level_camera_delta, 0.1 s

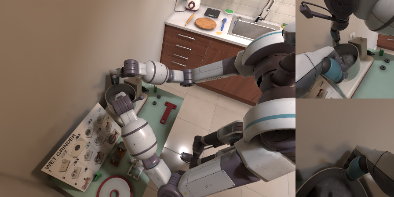R -196 797 684, -21 97 -14, -56 0 83, 0, tips 22 50 153, 25 66 154, 9 56 79. L -90 805 522, 21 97 14, 57 0 -82, 0, tips 21 -48 153, 25 -63 155, 9 -56 79. Base. Camera 1030, 4 81 59, 100 -4 0

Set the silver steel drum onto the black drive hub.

R501502500500500500500t504532484i506470484m500500500 L501503499500500500501t504468485i507535482m500500500 B500500500
